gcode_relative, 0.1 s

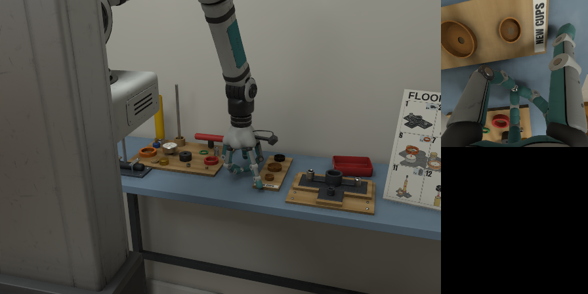R 578 -168 779, 0 0 -100, -40 92 0, 9, tips 0 -13 133, 101 -32 139, 8 11 132, -6 9 132, -101 -32 139. Base. Camera -592 -443 1356, 89 26 -38, 27 -96 -2

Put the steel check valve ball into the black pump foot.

G91 G1 X-0.4 Y-11.8 Z9.5 A0.0 B0.0 C-3.4 S0.0
